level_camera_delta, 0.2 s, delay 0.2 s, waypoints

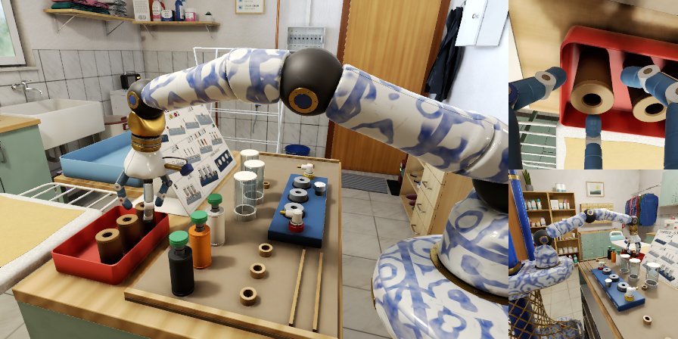R -244 340 600, -15 99 5, -57 -5 -82, 59, tips 0 -38 147, 33 19 147, -33 19 147. Base. Camera 422, 1 37 93, 100 -2 0

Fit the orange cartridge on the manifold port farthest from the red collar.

R520450470500500499499t500500500i500500500m500500500 B500500500
